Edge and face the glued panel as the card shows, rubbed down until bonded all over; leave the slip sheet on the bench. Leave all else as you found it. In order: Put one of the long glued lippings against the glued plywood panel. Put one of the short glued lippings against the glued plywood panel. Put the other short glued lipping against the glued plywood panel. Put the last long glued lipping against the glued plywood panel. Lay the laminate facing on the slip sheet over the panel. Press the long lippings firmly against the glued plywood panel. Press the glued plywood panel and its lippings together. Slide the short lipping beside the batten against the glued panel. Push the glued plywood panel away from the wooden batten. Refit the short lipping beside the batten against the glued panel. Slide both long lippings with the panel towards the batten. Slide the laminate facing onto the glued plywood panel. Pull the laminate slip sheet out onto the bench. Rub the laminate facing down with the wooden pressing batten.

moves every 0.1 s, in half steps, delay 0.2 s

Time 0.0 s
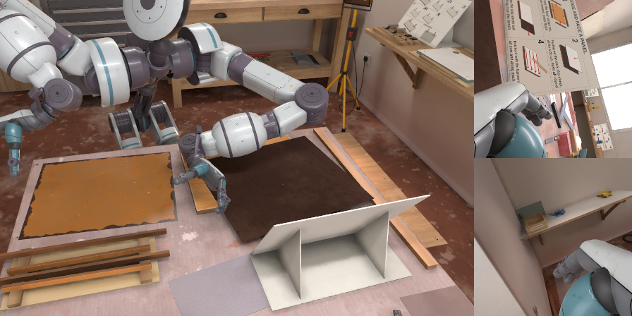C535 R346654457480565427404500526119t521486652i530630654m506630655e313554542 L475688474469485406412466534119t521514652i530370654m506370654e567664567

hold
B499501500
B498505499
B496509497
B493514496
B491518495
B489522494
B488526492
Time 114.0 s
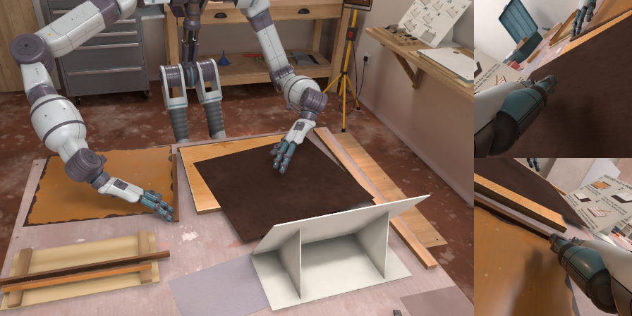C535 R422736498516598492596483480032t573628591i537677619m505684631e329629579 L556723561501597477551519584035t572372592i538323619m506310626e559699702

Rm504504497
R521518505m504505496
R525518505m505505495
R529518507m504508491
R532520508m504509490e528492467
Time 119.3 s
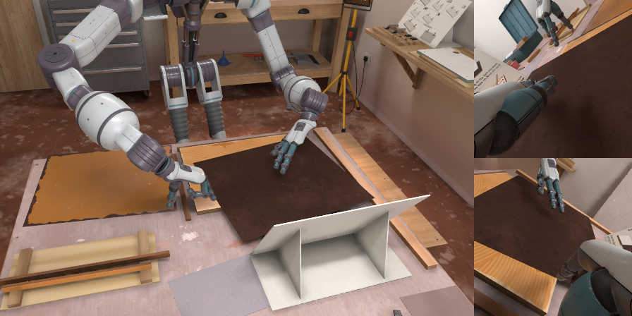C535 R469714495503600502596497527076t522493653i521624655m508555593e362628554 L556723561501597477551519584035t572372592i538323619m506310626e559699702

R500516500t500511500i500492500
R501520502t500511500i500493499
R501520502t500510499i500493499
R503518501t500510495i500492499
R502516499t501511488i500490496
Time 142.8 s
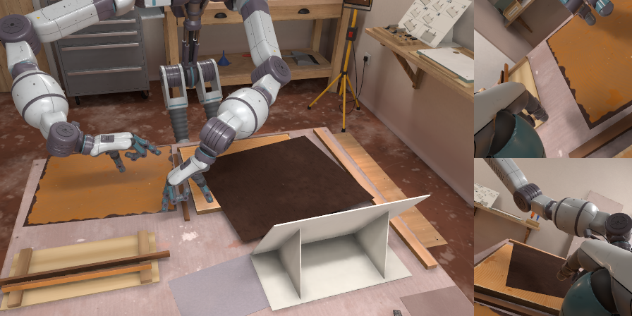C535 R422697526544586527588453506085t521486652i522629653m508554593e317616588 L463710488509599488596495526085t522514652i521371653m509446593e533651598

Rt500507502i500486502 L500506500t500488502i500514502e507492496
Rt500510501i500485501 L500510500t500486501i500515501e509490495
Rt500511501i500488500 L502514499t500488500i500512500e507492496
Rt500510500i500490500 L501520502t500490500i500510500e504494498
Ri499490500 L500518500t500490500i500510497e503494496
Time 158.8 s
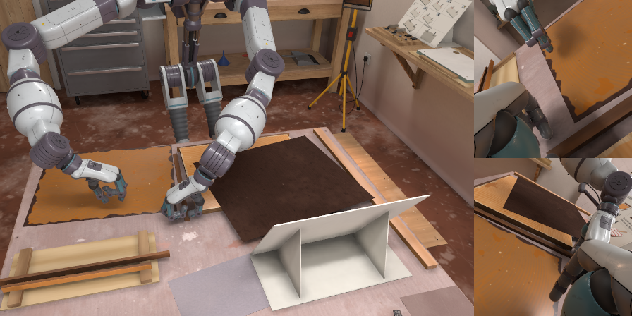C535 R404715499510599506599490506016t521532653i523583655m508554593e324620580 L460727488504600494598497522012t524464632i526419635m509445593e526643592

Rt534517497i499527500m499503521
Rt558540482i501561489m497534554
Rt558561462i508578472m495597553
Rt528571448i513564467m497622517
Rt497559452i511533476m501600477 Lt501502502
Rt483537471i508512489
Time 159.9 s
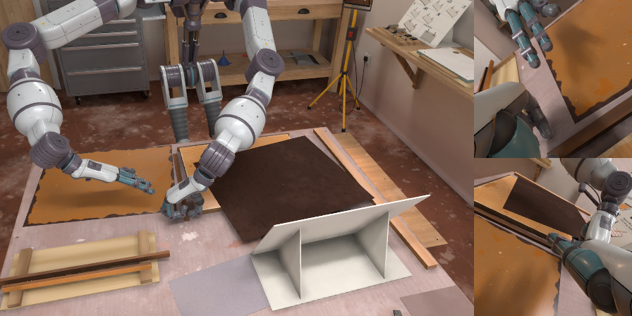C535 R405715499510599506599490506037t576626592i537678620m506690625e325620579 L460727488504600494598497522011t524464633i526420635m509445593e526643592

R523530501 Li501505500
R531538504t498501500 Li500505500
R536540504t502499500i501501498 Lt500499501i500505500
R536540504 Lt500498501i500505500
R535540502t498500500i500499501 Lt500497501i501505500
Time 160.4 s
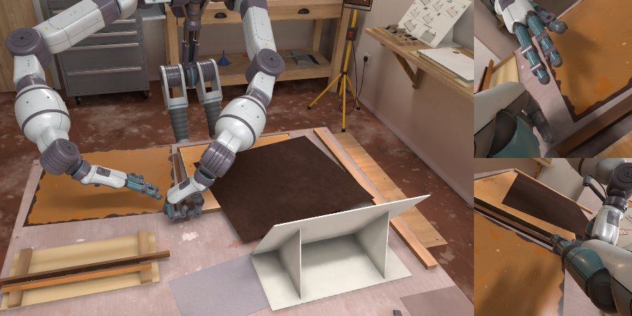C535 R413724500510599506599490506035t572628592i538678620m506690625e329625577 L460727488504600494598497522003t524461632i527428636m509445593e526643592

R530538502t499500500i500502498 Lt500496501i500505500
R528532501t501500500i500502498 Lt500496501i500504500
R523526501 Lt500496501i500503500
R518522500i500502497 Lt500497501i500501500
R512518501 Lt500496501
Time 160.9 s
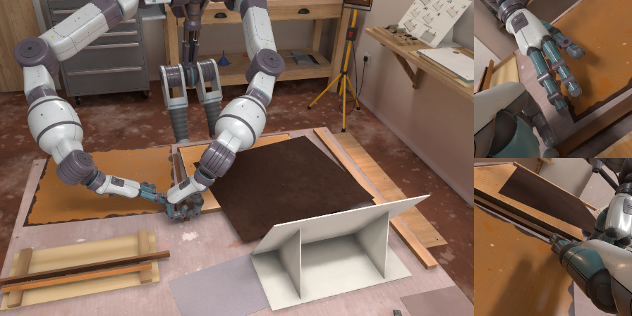C535 R420732500510599506599490506035t573628592i538678620m506690625e334632575 L460727488504600494598497522000t524456632i528434636m509445593e526643592

R509512500t501500500i500500499
Ri500499501 Lt500497501
Rt501500500 Lt500497501
Rt501500500
Rt500500499 Lt500497501
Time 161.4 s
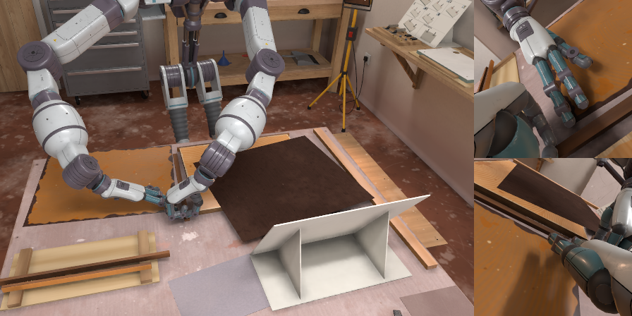C535 R422734500510599506599490506036t575627592i538678619m506690625e335634575 L460727488504600494598497522000t524451632i527434636m509445593e526643592

Rt500500499 Lt501499500i501504498
Rt498501500 L498504501t501501500i501502498
L498500501t501507501i500495499
L500496500t500512501i498487500
L500492500t500513502i498485500
Rt500499500 L500492500t500509501
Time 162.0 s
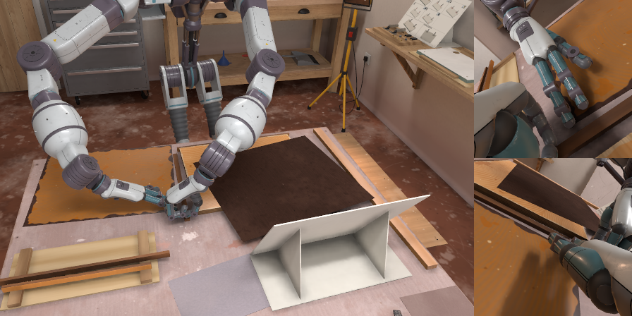C535 R422735500510599506599489506035t574628591i538677619m506690625e335634575 L460726488504600494598497522000t524456633i527429635m509445593e527643592

R500502500 Lt500504500
Rt499500500
hold
hold
L500500500
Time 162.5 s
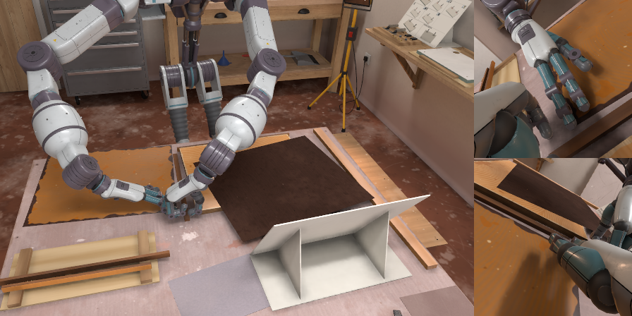C535 R422735500510599506599489506036t573628592i538677619m506690625e335634575 L460725488504600494598497522012t524465633i526419635m509445593e528643592

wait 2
L502502499
L504504500
L506506499500502500500
L506506499
L504504500
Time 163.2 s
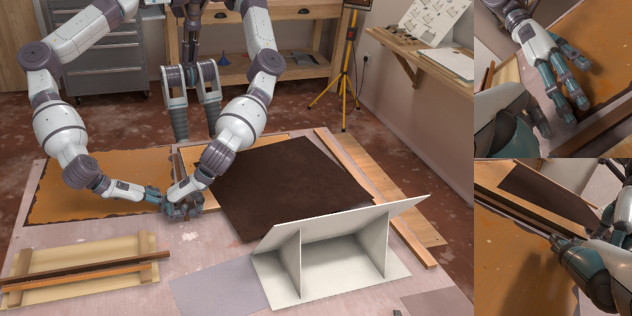C535 R422735500510599506599489506035t572628592i538677619m506690625e335634575 L461726487504600494598497521012t524465633i526419635m509445593e527643592

L503506501
L503506501
L500506500
L500506500
L498506501
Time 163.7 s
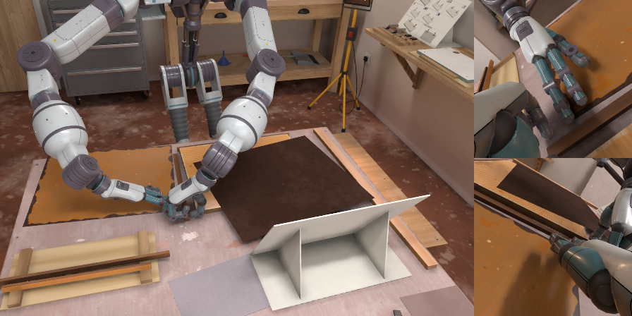C535 R422735500510599506599489506035t572628592i538677619m506690625e335634575 L462727487504600494598497521012t524465633i526419635m509445593e527643592

hold
hold
hold
L503500501t500496500i500503500
Lt500495500i500505500
L501502502
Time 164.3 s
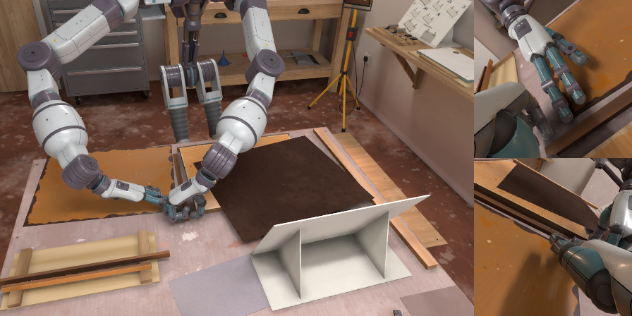C535 R422735500510599506599489506035t572628592i538677619m506690625e335634575 L462728487504600494598497521012t524465633i526419635m509445593e527644592

Li500505500
Lt500503500i500505500
Li500505500
Li501505500
Lt501496499i501502499m500500499
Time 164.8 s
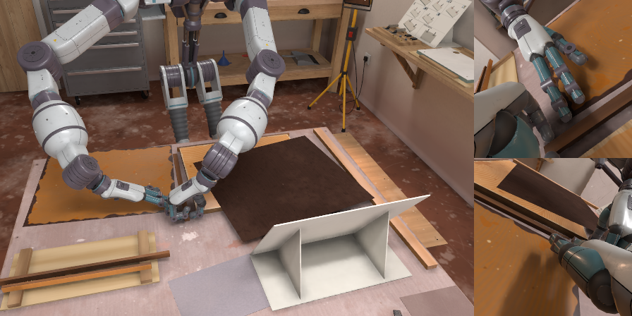C535 R422735500510599506599489506035t572628592i538677619m506690625e335634575 L462728488504600494598497521006t524463633i527427636m509445593e527644592

Lt501489496i501507495m500500496
Lt502483493i502513492
Rm500499501 Lt502484493i503514492m500500496
Lt502483493i503516492m500500496
Li503516491m500500496
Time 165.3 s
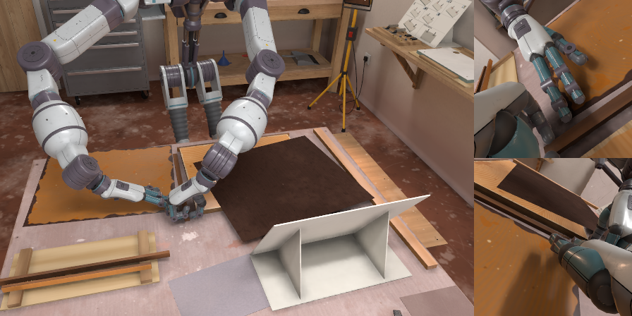C535 R422735500510599506599489506035t572628592i538677619m506690625e335634575 L462728488504600494598497521003t524460633i527428635m509445589e527644592

Li503517491m500500496
Lt502483492m500500496
R504500500e503494496 L500498500
R508500502 L502496499m500500496
R508500502 L502496499
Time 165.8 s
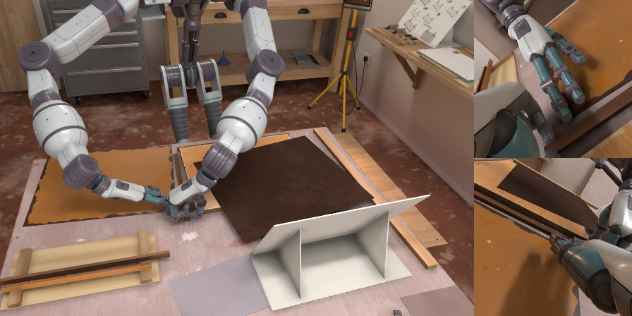C535 R422735500510599506599489506035t572628592i538677619m506689626e336634574 L462728488504600494598497521003t524460634i527428636m509445583e527644592

R509502504 L503494501
R510500502 Lm500499498
R510500502
R509500504 L502494499498500501500
R509500504
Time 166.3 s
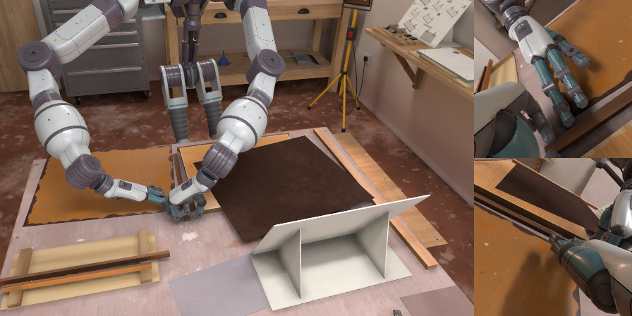C535 R425735501510599506599489506035t572628592i538677619m506689626e336634574 L462728488504600494598497521003t524459634i527428636m509444579e527644593

Rm500501499
hold
Rm501502498
Rm501503497
hold
Rm501504496
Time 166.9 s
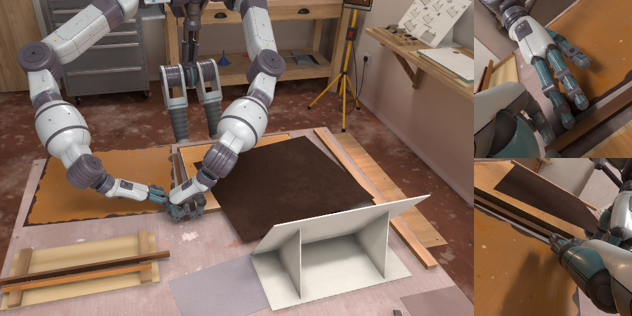C535 R425735501511599506599488506034t572628592i538677619m506688628e336634574 L462728488504600494598497521003t524460634i527428636m509444579e528644593

Rm501504495
hold
Rm501504495
R509500504m501505494
R514498504 L503494501
R516496505
R519496506m501506492
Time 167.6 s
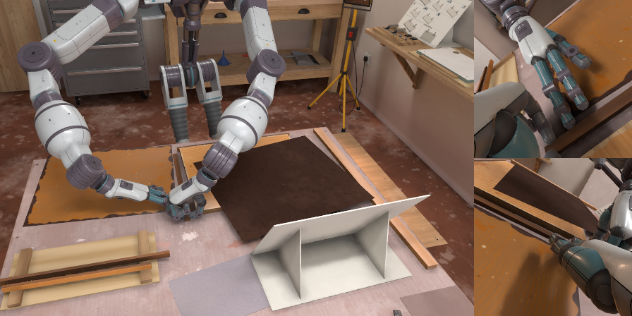C535 R425734501511599506599488505034t572628592i538677619m506687628e336634574 L462728488504600493598497521003t524459634i527428636m509444579e528644593

R522496507m501508491
R522496507m501509489
R522498507
hold
R519500506m501513484
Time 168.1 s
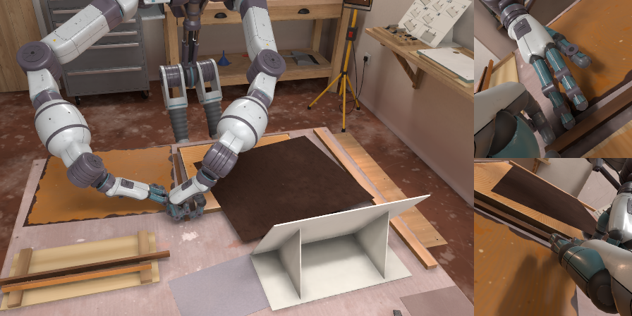C535 R426733501512599506599488505032t572628592i538677619m506683634e336634574 L462728488504600494598497521003t524460634i527428636m509444579e528644593

Rm501514482
Rm501515481
Rm501515480
Rm501516479
Rm501516478
Rm501517477
R522496507m501517476
R523492506m501517475
R526490506m501518474
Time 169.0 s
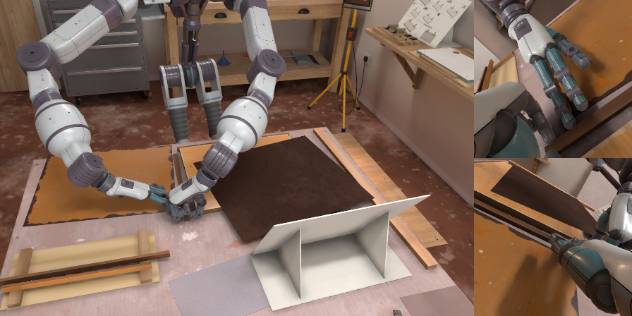C535 R426733501512599506599488504032t572628592i538677619m506683634e335633575 L462728488504600494598497521003t524460634i527428636m509444579e528644593

R528488506m501517474
R528486506m501517475
R529486507m501516476
Rm502518476 L503494501
Rm502520475
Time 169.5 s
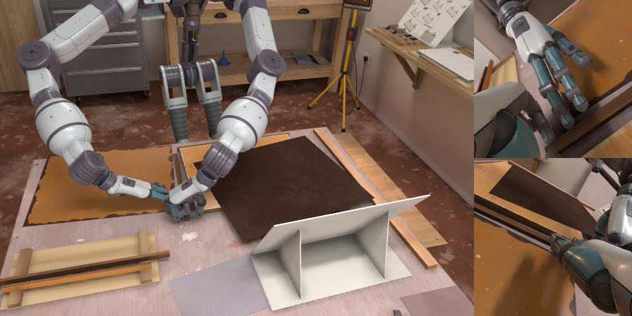C535 R428731502511599506599489504029t572628592i538677619m505677634e335632574 L462728488504600494598497521003t524460634i527428636m509444579e528644593

Rm503523474
Rm503525472
Rm503526471
Rm503524474
Rm504525471
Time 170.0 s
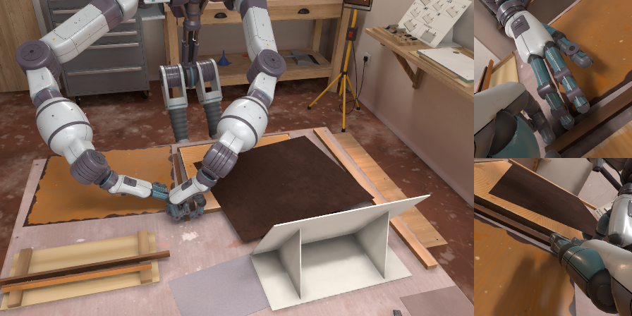C535 R427732502509599506599490504030t572628592i538677619m505679631e335632574 L462728488504600494598497521003t524460634i527428636m509444579e528644593

hold
Rm504524471
R528492506m504524470
R532492508m504525469
R534492509m503525467
R537494510m503527464
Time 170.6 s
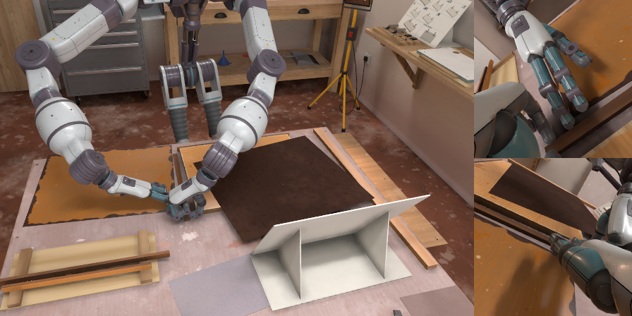C535 R427731502510599506599490504030t572628592i538677619m507680635e335632574 L462728488504600493598497521003t524460634i527428636m509444579e528644593

R539494509m503529458
R541494510m503530455
R541494510m503531453
Rm503532451
Rm503532452
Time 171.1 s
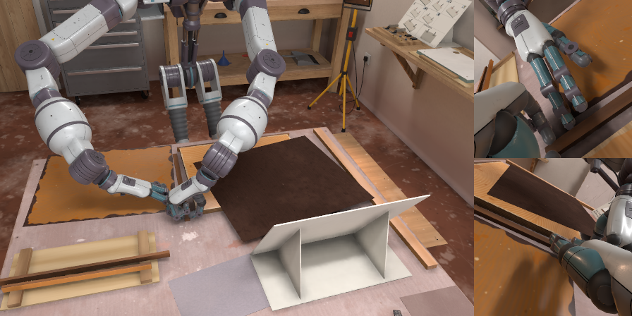C535 R428731502511599506599488503029t572628592i538677619m507678638e335632575 L462728488504600493598497521003t524460634i527429636m509444579e528644593

hold
Rm502532451
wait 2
R541488510m502532452
R540484508 L503492501
R540480508m503532453
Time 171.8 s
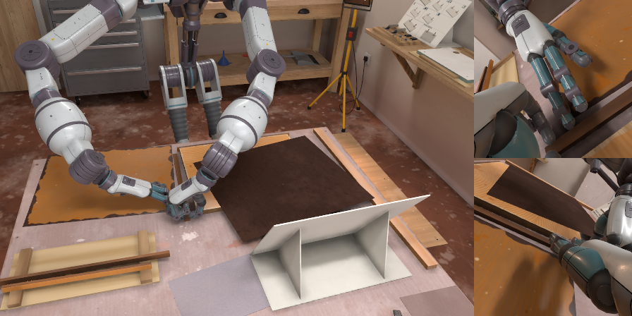C535 R428731502512599506599488503029t572628592i538677619m506677638e335632575 L462728488504600493598497521003t524460634i527429636m509444579e528644593

R538480507m503532456
R536482508m504533455
hold
hold
Rm505533456 Lt500483490i503517489
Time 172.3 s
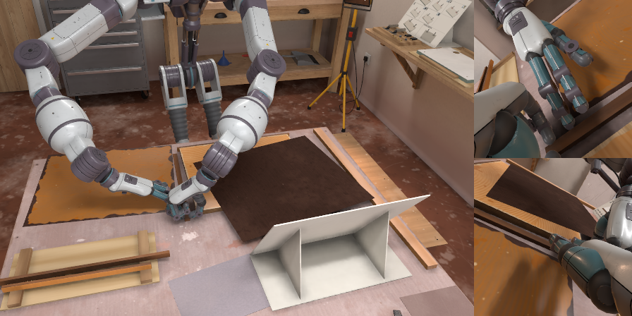C535 R428730502509599506600491503028t572628592i538677619m505674639e335631574 L462727488504600494598497521003t525460634i527429636m509444579e528644593

hold
Rm505534456
Rm505535454
hold
R535486506m506533456
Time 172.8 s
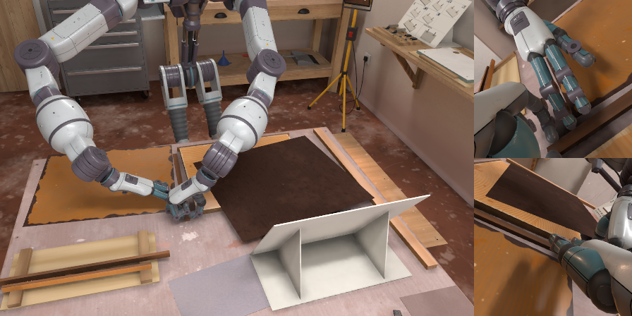C535 R428730502509599506600491503028t572628592i538677619m505676638e335631574 L462727487504600493597498522003t525461634i532429636m509444579e528644593

R540484506m506532457e512500489 L504496507
R543482509 L502494508
R544480510
R544480510m505534455 L502494508
R544480510
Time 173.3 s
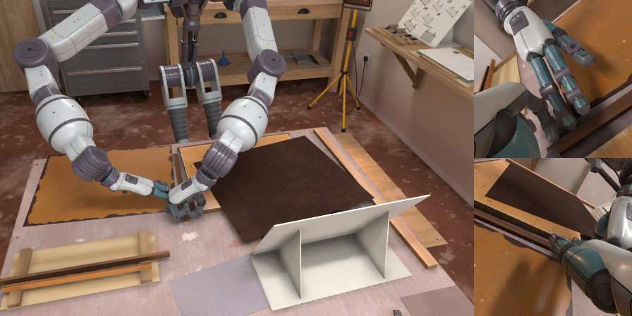C535 R429729502508599506600492502027t573628591i538677619m506672640e335630573 L462727487504600493597498523003t525461635i532429636m509444579e529644593

R545480512m506536454
R542482511 Lt501482490i498515490
hold
Rm507539453
L503494505
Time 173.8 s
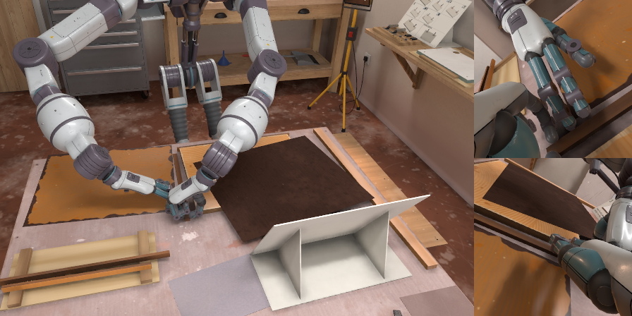C535 R430728502508600506600492502025t572628592i538677619m505669642e335630573 L462727488504600493597498522003t524460635i531429636m509444579e529644593

hold
Rm507540452
Rm507539453
Rm508539453
Lt503482490
R534492509m508540452
R532496508m508540451
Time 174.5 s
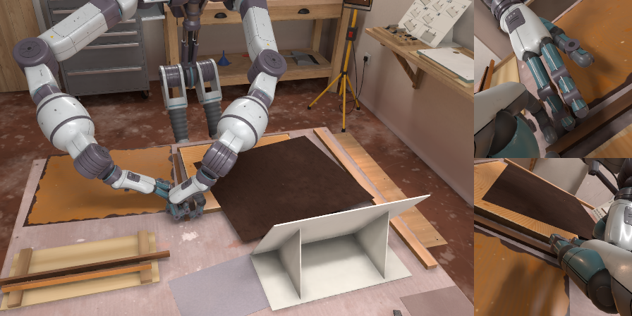C535 R430728502509599506600491502024t572628592i538677619m506667645e335629573 L462727488504600494598497522003t524460635i530429636m509444579e529644593

R527500508m507540450
R522506507m507538450
R514510506
R512512505m506533455
R508510502m505530458 Lt504482489
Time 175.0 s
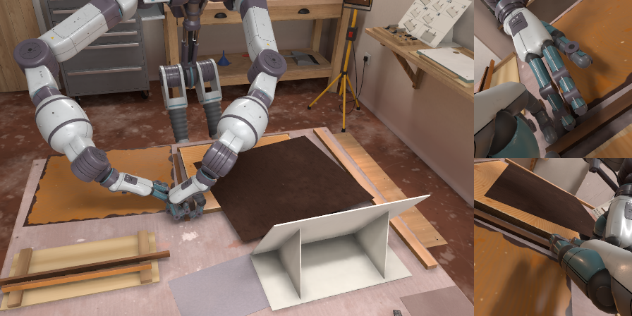C535 R427731502510599506599490503030t572628592i538677619m508680634e335631574 L462727488504600494598498522003t524460634i530429636m509444579e529644593

R504506503m504528459
R498502501
R496496500m503521465
R477498499m497492515
R472496503m495487525 Lt503484491i500518489
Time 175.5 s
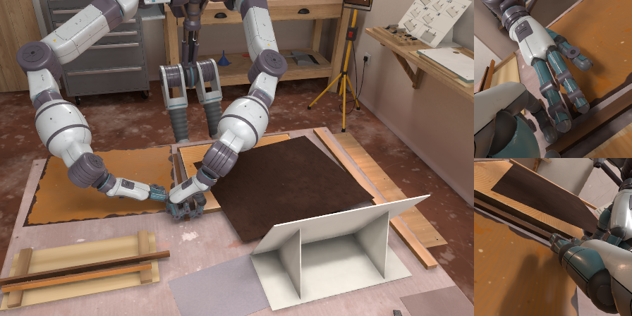C535 R426734501510599506599490506044t572628591i538677619m512708594e336633574 L462727488504600493597498522002t525459633i530427637m509444579e529644593

R470492516501498497500m495484528
R472490533502496495500m497491514e471480518
R474494557502492490500m499496505e462478527
R473498578502490487500
R470504593503488485500
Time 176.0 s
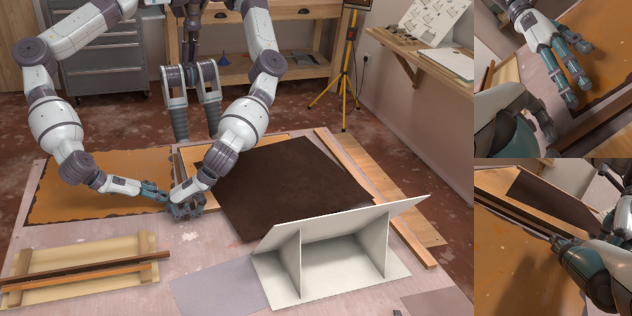C535 R417733510515599507598484510035t572628591i538677619m506690626e329629579 L462727488504600493597498522002t525459633i530427637m509444579e529644593

R473504598504488482500m500502497
R475506602505490484500m500502498
R476508604504490486500e463472538
R476510604503492489500m500502497e466466534
R478512603m500502497e468464533
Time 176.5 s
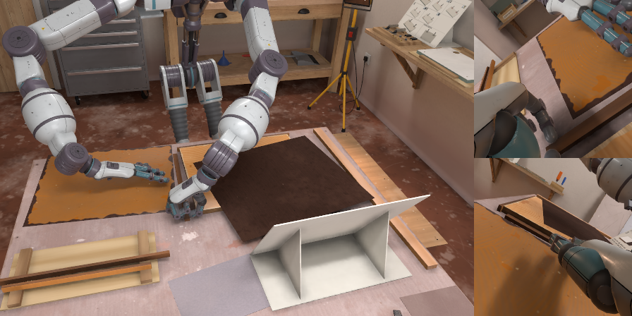C535 R410734538527596512594471519035t572628591i538677619m506690626e317624591 L462727488504600493598498522002t525459634i530427637m509444579e529644593

R479514604m500500499e470462529
R479512604m500499501
R481512596 Lt504484491i500518488
R484512585
R492512561
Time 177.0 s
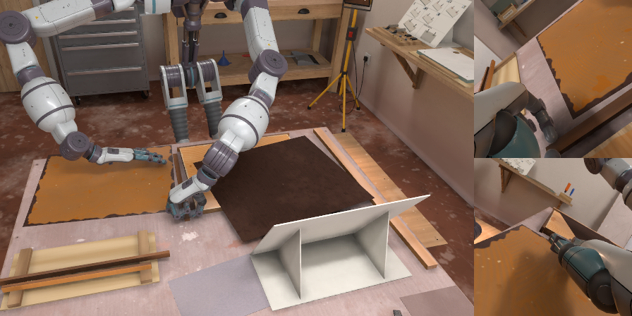C535 R405738563528595513593470519035t572628591i538677619m506690625e309613599 L462727488504600493598498522002t525459634i530427637m509444579e529644593

R497510538
R503508519
R505508509
R505506502
hold
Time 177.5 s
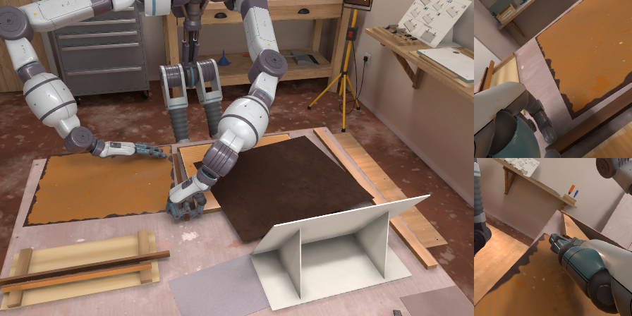C535 R405741572529595513593469519035t572628591i538677619m506690626e308612600 L462727488504600493598498521002t525459634i529428637m509444579e529644593

R503500501
hold
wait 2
R503500501 L501500502
R505500502 L501502502
R508500502 L500504500
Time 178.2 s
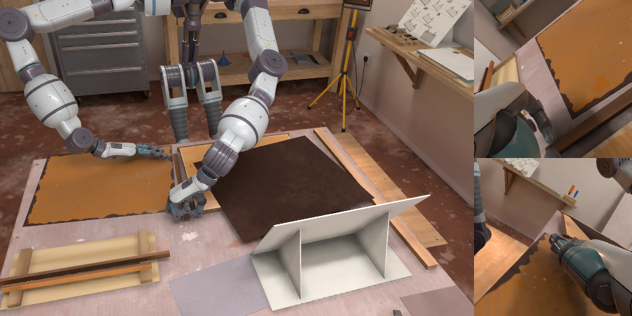C535 R405741572529595513593469519035t572628591i538677619m506690625e308613600 L462727488504600493598498521003t525459634i529428637m509444579e529644593

R511500503
R510500502
R510500502m500499501
R510500502
R508500502
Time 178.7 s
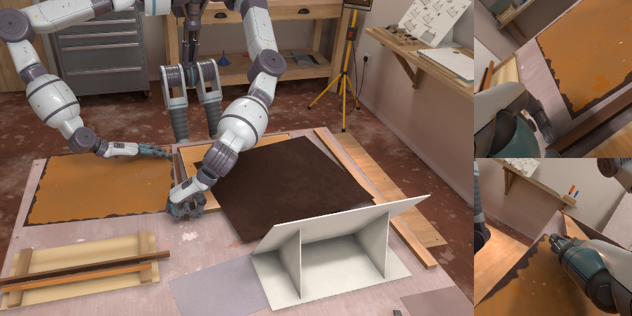C535 R408741573529595513593469519035t572628591i538677619m506690625e309614600 L462727488504600493598498521003t525459633i529428636m509444579e528644593

R508498502
R508500502
R505500502
hold
R502500499
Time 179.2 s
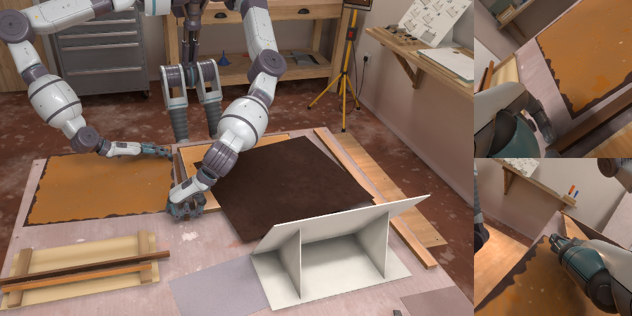C535 R410741574529595513593469519035t572628591i538677619m506689626e309614600 L462727488504600493598498521003t525459633i529428636m509444579e528644593

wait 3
R504500500m500500499
R508498502
R511496503m499501499
R513496502m499500500
R514498504
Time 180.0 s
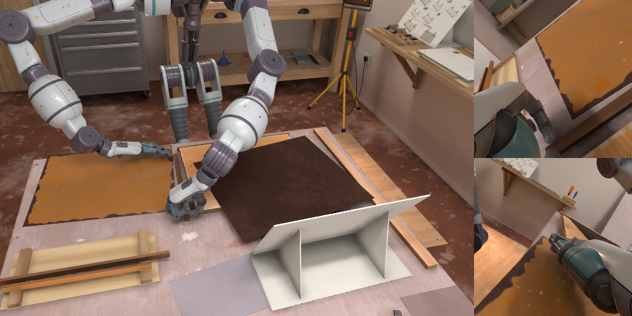C535 R410740574530595513593468519034t572628591i538677619m507687628e309614600 L462727488504600493598498521003t525459633i529428636m509444579e528644593

R516498505m499503497
hold
Rm499506494 Lt505483492i502517489
Rm498508492
Rm498509491
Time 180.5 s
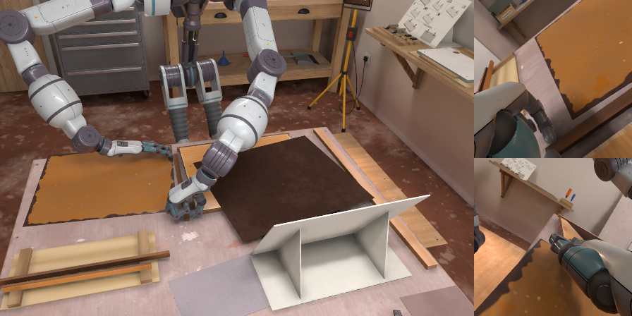C535 R411739574532594513592466518031t572628591i538677619m507682633e309614600 L462727488504600493598497521003t525460633i528428636m509444579e528644593

Rm498510489 L503504501i503516490
Rm498510488
Rm498511487
Rm497512486
Rm497513486
R516500505m497513485
R521498505m497513485
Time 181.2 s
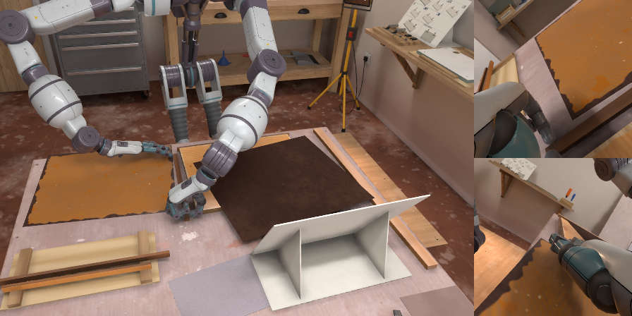C535 R411740574532594513592466518032t572628591i538677619m507684631e309614600 L462727488504600493598497521003t525460633i527428636m509444579e528644593

R523496506m497515482
R524496507m497517479
R527496508m496518478
R530498509m496517479
Rm495519476
